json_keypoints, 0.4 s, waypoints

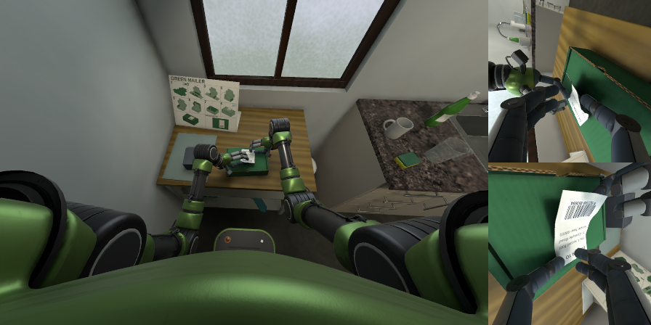R 579 -31 97, 6 67 -74, 5 74 67, 15, tips 0 -16 145, 12 16 146, -12 16 146. L 500 26 126, 35 -81 -47, -18 43 -88, 32, tips 0 25 145, 12 -24 146, -12 -24 146. Base. Camera 94 4 864, 47 2 -88, 4 -100 0
{"right": {"points": [572.0, -111.0, 185.6, 578.1, -43.3, 85.2, 580.0, -17.7, 108.5], "thumb": [0.0, -16.0, 145.0], "index": [11.5, 16.0, 146.3], "middle": [-11.5, 15.8, 146.4]}, "left": {"points": [457.7, 122.9, 182.3, 495.4, 37.2, 102.8, 505.0, 14.6, 148.7], "thumb": [0.0, 25.0, 145.2], "index": [11.5, -24.0, 146.5], "middle": [-11.5, -24.3, 146.5]}, "base": [0.0, 0.0, 0.000]}

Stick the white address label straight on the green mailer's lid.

{"right": {"points": [573.3, -105.1, 183.2, 578.0, -47.0, 74.2, 581.7, -3.1, 113.8], "thumb": [0.0, -40.9, 149.9], "index": [11.5, 15.9, 146.0], "middle": [-11.5, 16.2, 146.4]}, "left": {"points": [456.3, 111.1, 176.8, 493.8, 25.6, 97.0, 503.6, 2.8, 143.3], "thumb": [0.0, 25.3, 145.2], "index": [11.5, -24.8, 146.3], "middle": [-11.5, -25.0, 146.4]}, "base": [0.1, 0.0, 0.000]}
